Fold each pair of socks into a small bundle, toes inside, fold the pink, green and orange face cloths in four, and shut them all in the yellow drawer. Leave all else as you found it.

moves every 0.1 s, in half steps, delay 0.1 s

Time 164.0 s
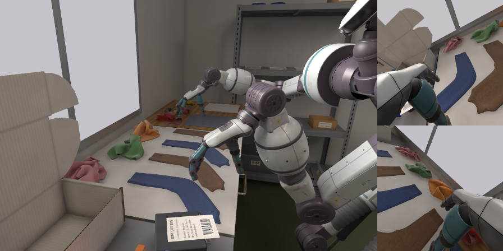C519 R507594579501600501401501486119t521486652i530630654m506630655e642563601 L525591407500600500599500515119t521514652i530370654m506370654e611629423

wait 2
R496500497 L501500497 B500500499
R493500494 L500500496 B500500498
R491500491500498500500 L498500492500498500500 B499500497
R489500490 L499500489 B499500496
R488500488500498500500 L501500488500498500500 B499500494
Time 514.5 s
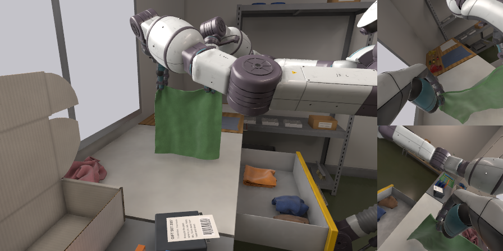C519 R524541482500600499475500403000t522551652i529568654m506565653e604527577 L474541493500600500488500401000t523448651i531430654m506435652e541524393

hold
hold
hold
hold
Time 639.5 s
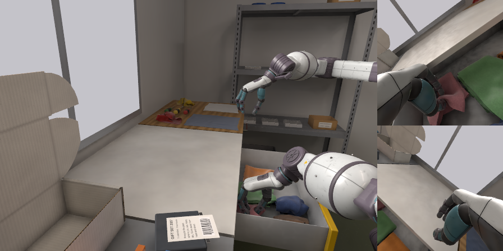C519 R574573525490600500401490505032t521532653i530584655m506584655e698527592 L561642430493600502596507473015t522460653i530425654m506425654e614565311

L504502499501500502500t499504500i500495500m500495500
L504502499t499501500i500498500m500498500
L504502499t500504500i500496500m500496500
L504502499t500502500i500498500m500498500
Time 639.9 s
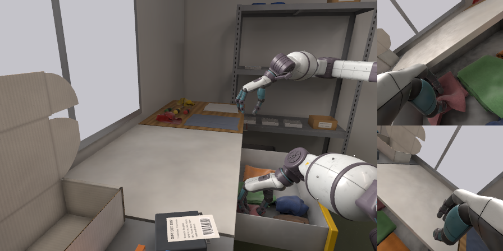C519 R574573525490600500401490505032t521532653i530584655m506584655e698527592 L562642430493600502596508473023t521464653i530420654m506420654e614565310

L504502499t500505500i500495500m500495500
L506500498t500505500i500495500m500495500
L504492499
L504484499m500498500e497488497
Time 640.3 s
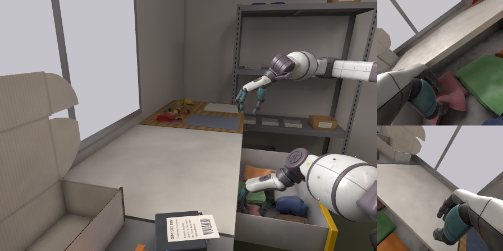C519 R574573525490600500401490505032t521532653i530584655m506584655e698527592 L563641430493600502596508473033t521469653i530415654m506415654e615565310

L504474499e497482495
L506466498e498482492
L510456497e499480490
L515448496e501478487
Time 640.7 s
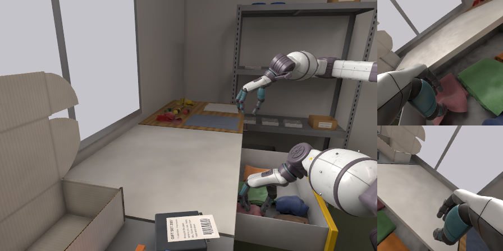C519 R574573525490600500401490505032t521532653i530584655m506584655e698527592 L564636430493600502596508473034t521469653i530415654m506415654e614562309

L519440495e500474485
L522438496500500500500e500472485
L521438494e501472487
L517442495e499474490
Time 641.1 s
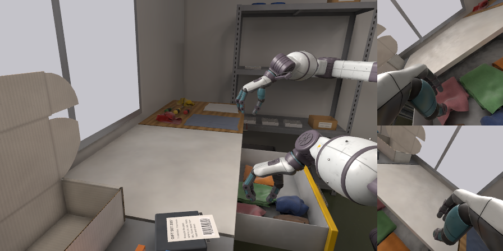C519 R574573525490600500401490505032t521532653i530584655m506584655e698527592 L568623429492600502596508473034t521469653i530415654m506415654e615557306

L512464497
hold
L500498500
hold
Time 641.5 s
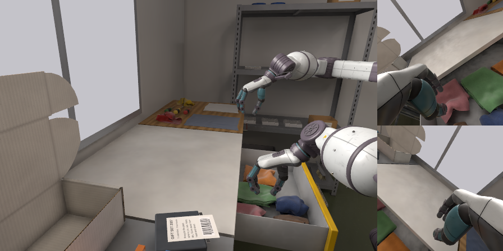C519 R574573525490600500401490505032t521532653i530584655m506584655e698527592 L570619428492600502596508473034t521469653i530415654m506415654e614555305

hold
L498508501501500502500t500501500i500499500m500499500
L496516501t500502500i500498500m500498500
L494524502501500504500
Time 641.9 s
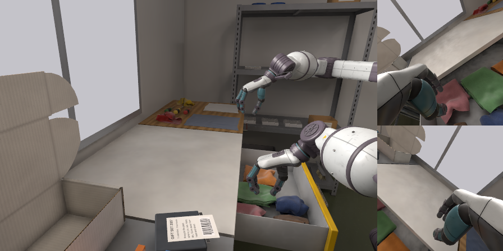C519 R574573525490600500401490505032t521532653i530584655m506584655e698527592 L570620428492600502596509473036t521470653i530414654m506414654e615556305

L490528503502500506500t500502500i500498500
L491534505m500499500
L491534505501500504500t500502500m500499500
L490532503501500504500i500499500m500499500e501512504
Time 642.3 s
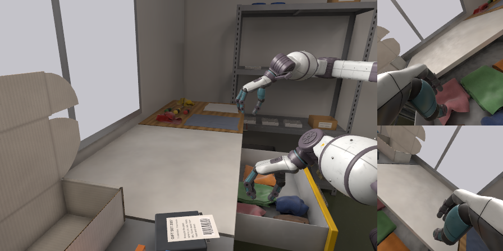C519 R574573525490600500401490505032t521532653i530584655m506584655e698527592 L568626429489599503596512473039t521472653i530412654m506412654e615559306

L492532502501500504500t500502500i500499500m500498500e502512501
L490530503501500504500e502514506
L492532502501500504500m500499500e502516506
L492526502
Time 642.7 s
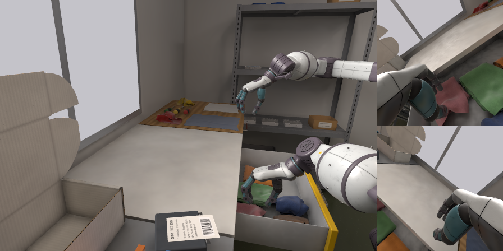C519 R574573525490600500401490505032t521532653i530584655m506584655e698527592 L566633429486599503595514474042t521473653i530411654m506410654e615562307

L495518503
L497508503
hold
hold
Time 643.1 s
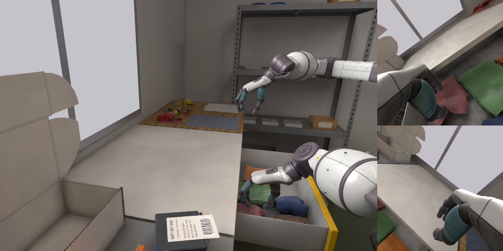C519 R574573525490600500401490505032t521532653i530584655m506584655e698527592 L565635430486599504595515474042t521473653i530411654m506410654e615563308

hold
L500506500
L500512500
L499518498
L498522499t501499500
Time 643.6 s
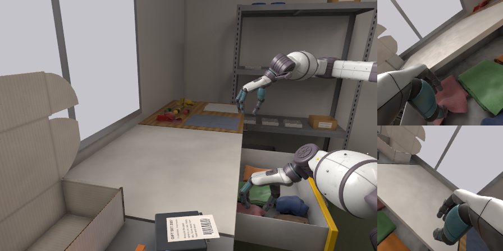C519 R574573525490600500401490505032t521532653i530584655m506584655e698527592 L565637430486599504595514474042t521473653i530411654m506410654e616564308

L498524499
L500526500
L499526498
L499524498i500499500
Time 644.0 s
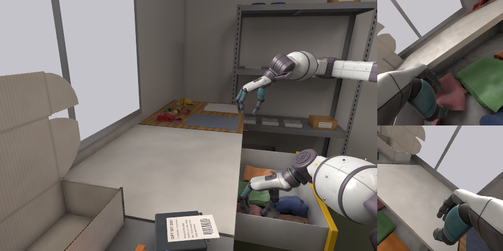C519 R574573525490600500401490505032t521532653i530584655m506584655e698527592 L565642430486599504595514473041t522473653i530411654m506410654e616567308

L498518499i499500500m500501500e501504502
L500514500e501502502
L500508500i500501500e501500502
L500504500
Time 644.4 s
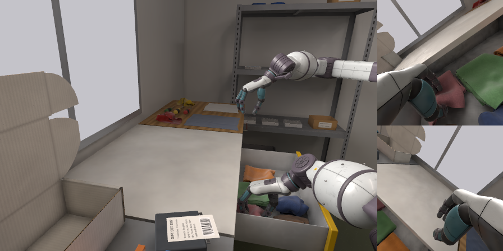C519 R574573525490600500401490505032t521532653i530584655m506584655e698527592 L565645430486599504595514474041t522473653i529411654m506411654e617567309

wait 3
Lt500498500i500502500m500503500
L498502501t500493499i500504499
Lt501483497i500510498m500505499
L498502501t502474493i500516496m500508497
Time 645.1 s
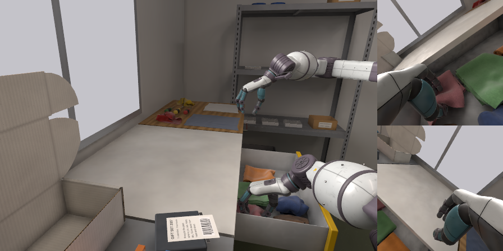C519 R574573525490600500401490505032t521532653i530584655m506584655e698527592 L564645430486599504595514474029t522465652i530417653m506415654e617568309

Lt502478494i500514497m500508498
Li500510498m500507499
L498500501m500505500
Lt500490497i499510498m500505499
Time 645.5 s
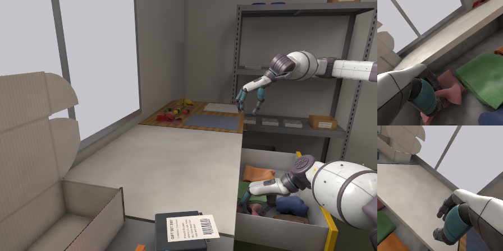C519 R574573525490600500401490505032t521532653i530584655m506584655e698527592 L564645430486599504595515474007t523452649i530425652m506423653e616568309

L498500501
L498500501t500488496i500511497m500505499
hold
L498500501t501486495i500512496m501505499
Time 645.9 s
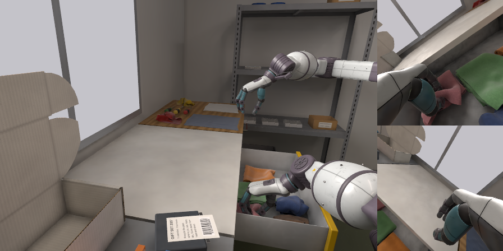C519 R574573525490600500401490505032t521532653i530584655m506584655e698527592 L564645430486599504595515474006t523452650i530425653m506426652e616568309

L498500501t501485495i499514496m501505499
L496500501t501484495
Lt501483494i500515495m500505498
L498500501t501482494i500515495m500506498
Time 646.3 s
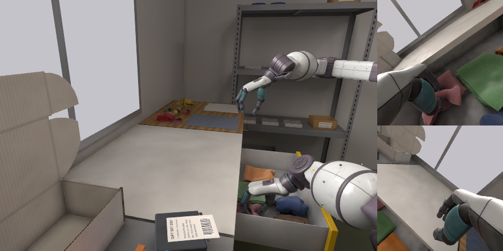C519 R574573525490600500401490505032t521532653i530584655m506584655e698527592 L563645430486599504595514474004t523451651i530425654m506427653e616568310

Li500516495
Lt501482493
L498500501t501481493i499517494m500507498
hold
Lm500507497
Lt501480492i500518494m500507497
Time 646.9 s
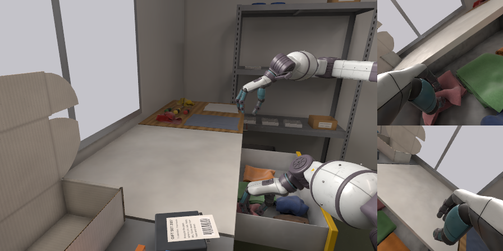C519 R574573525490600500401490505032t521532653i530584655m506584655e698527592 L563645430486599504595515474004t523452652i530426655m506429654e616568310

hold
hold
Lt501479492m501507497
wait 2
L500492500501500502500i499518493m500508497
L500484500
L498472501
L498466501t501478492i500519493e495482495
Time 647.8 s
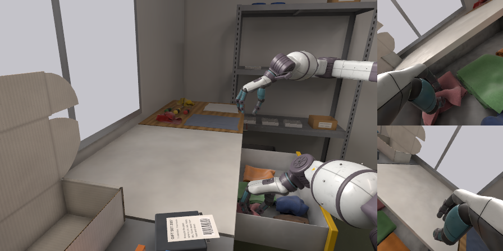C519 R574573525490600500401490505032t521532653i530584655m506584655e698527592 L563643430485599504595515474003t523452652i529426655m505429654e616567309

L500462500e495480495
L500462500e495480495
L500462500t502478491m501508496e497482495
L500462500e497482495
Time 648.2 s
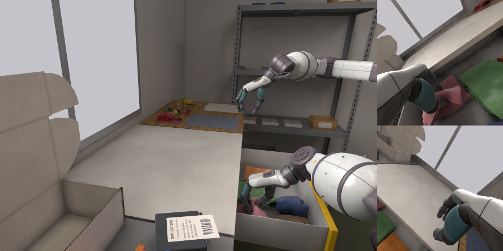C519 R574573525490600500401490505032t521532653i530584655m506584655e698527592 L562636430485599504595515474003t523451652i529426655m505429654e615563308

L500460500e497482495
L502462499e497482495
L502462499e497482495
L502462499e497482495
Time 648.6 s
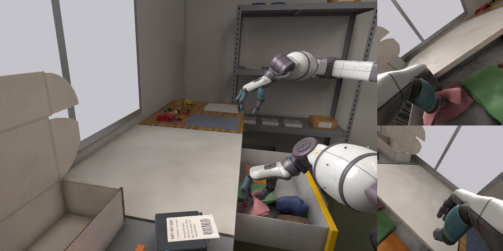C519 R574573525490600500401490505032t521532653i530584655m506584655e698527592 L563628430485599504595515474003t523451652i529426655m505429654e615559307

L502462499e497482495
L503464497499500498500
L503462497499500496500
L505462497498500494500
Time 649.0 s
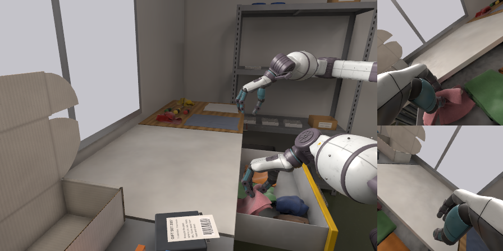C519 R574573525490600500401490505032t521532653i530584655m506584655e698527592 L563620429486599504595514474003t523451652i529426655m505429654e614556306

L508462498498500494500
L508462498498500492500
L510464497497500490500
L510466497497500490500e492474502
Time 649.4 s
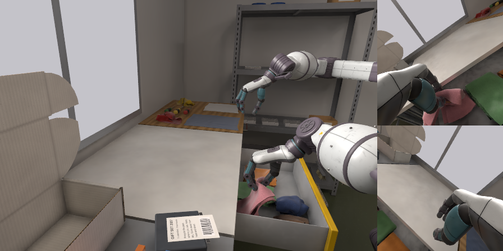C519 R574573525490600500401490505032t521532653i530584655m506584655e698527592 L565612429491600503596509473003t523451652i529426655m506429654e613552305

L510472497498500492500e493476504
L508478500498500494500
hold
L500496500
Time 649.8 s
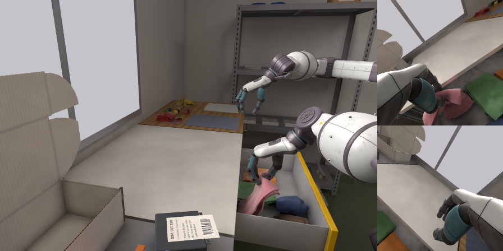C519 R574573525490600500401490505032t521532653i530584655m506584655e698527592 L567608429495600502596505473003t523451652i529426655m506429654e613549305

hold
hold
hold
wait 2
L504494499
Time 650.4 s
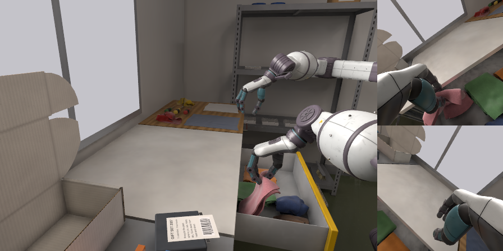C519 R574573525490600500401490505032t521532653i530584655m506584655e698527592 L567608428495600502596505473003t523452652i529426655m506429654e613549305

L508486498
L512480497
L515478496
L517480495
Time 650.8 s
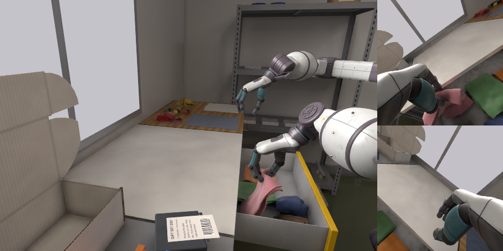C519 R574573525490600500401490505032t521532653i530584655m506584655e698527592 L569604428495600502596505473003t523452652i529426655m506429654e613548305

L519482495
L521486494
L523488494
L526492495501500502500
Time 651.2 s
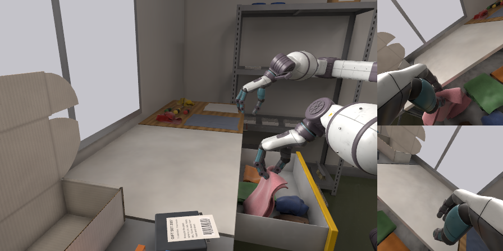C519 R574573525490600500401490505032t521532653i530584655m506584655e698527592 L573602427495600502596505473003t523452652i529426655m506429654e614547303

L525494493501500504500
L523496494e506496492
L515498496e503494495
Le499496498
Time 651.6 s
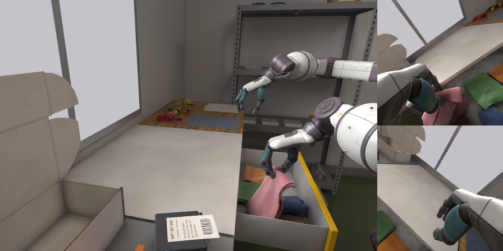C519 R574573525490600500401490505032t521532653i530584655m506584655e698527592 L577600426493600502596508473003t523451652i529426655m506429654e615546301

L502500499
hold
L500498500501500502500
hold
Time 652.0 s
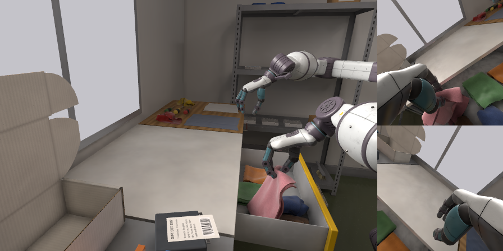C519 R574573525490600500401490505032t521532653i530584655m506584655e698527592 L578600426493600502596508473003t523451652i529426655m506429654e615546301

hold
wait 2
L500498500500502500500
L500494500500506500500
L500488500500512500500
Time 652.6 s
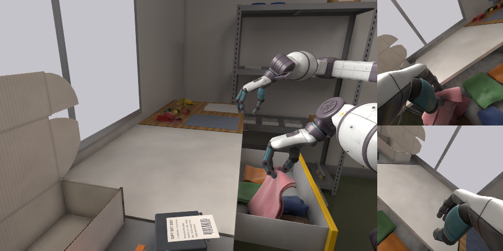C519 R574573525490600500401490505032t521532653i530584655m506584655e698527592 L578600426492600503596508472003t523451652i529426655m506429654e616546301

L501484502500516500500
L501482502500516500500
L501482502500516500500
L498484501500516500500
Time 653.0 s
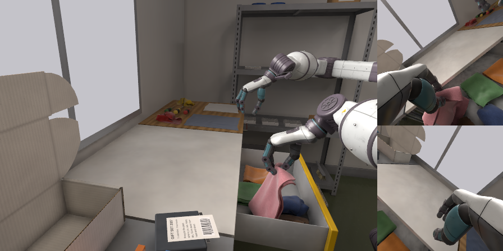C519 R574573525490600500401490505032t521532653i530584655m506584655e698527592 L578597426493600503592508461003t524451652i529426655m506430654e617544298

L499484502500516500500
L501488502502514499500
L501490502502510499500
hold
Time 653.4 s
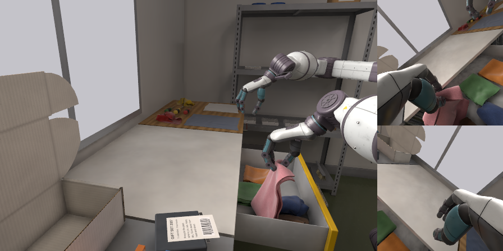C519 R574573525490600500401490505032t521532653i530584655m506584655e698527592 L578594427493600504588508453003t524451652i529426655m506430654e618542296

hold
hold
hold
hold
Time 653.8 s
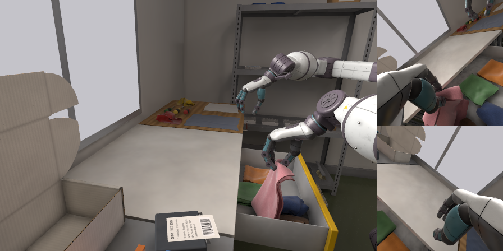C519 R574573525490600500401490505032t521532653i530584655m506584655e698527592 L578594427493600504588508453003t524451652i529426655m506430654e619542296

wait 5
L494500502
L488500503501498502500e495494505
L483502505
L479502506501496504500
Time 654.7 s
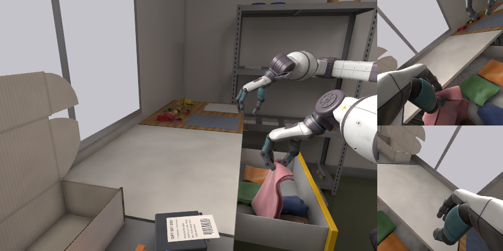C519 R574573525490600500401490505032t521532653i530584655m506584655e698527592 L576594427492600504588509453003t524451652i529426655m506430654e618542297

L477502506501496504500i500520493
L475500507501496504500
L475500507501496504500
L475502507503496503500m501508497
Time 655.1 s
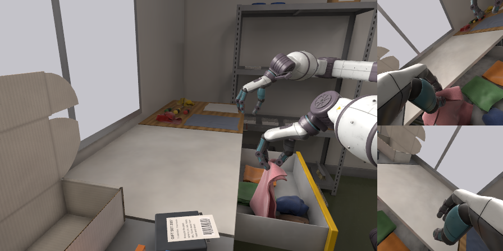C519 R574573525490600500401490505032t521532653i530584655m506584655e698527592 L571595428490599505589511456003t524452652i529426655m506430654e616543299

L477502506503496503500t501477491
L477502506501496504500
L481502505
L486502504501498502500i500520492
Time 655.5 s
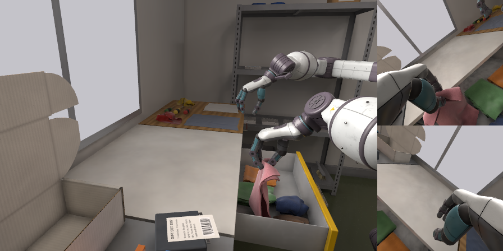C519 R574573525490600501401490505032t521532653i530584655m506584655e698527592 L567595429488599505590513458003t524452652i529426655m506430654e615544301

hold
L498500501
L500500500501500502500
hold
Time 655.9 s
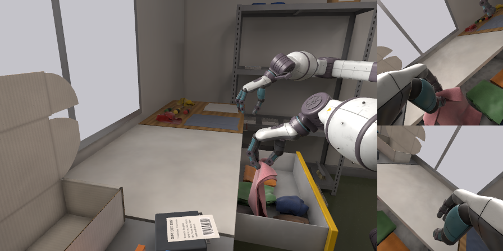C519 R574573525490600500401490505032t521532653i530584655m506584655e698527592 L565595430488599506590514459003t524452652i529426655m506430654e615544301

hold
hold
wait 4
L495500503
L488500508501500504500
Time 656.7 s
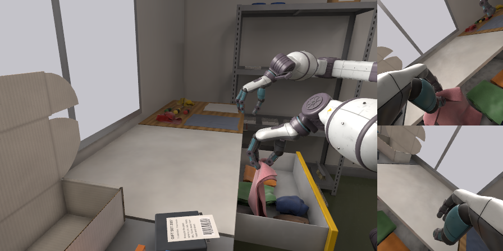C519 R574573525490600500401490505032t521532653i530584655m506584655e698527592 L565595430487599506590514459003t524452652i529426655m506430654e615544301

L482502511503498505500e494500508
L480504510504498507500
L480504510505496509500
L481506507505496511500
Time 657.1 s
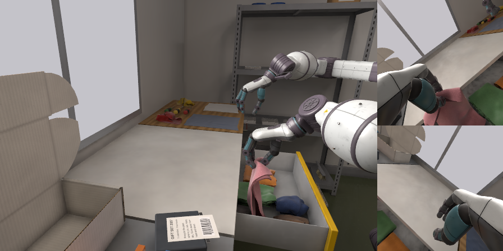C519 R574573525490600500401490505032t521532653i530584655m506584655e698527592 L561596432483598508590519461003t524452652i529426655m506430654e614545302

L485510504506496513500
L486516502506496515500
L490524503507494517500
L492530502507492517500
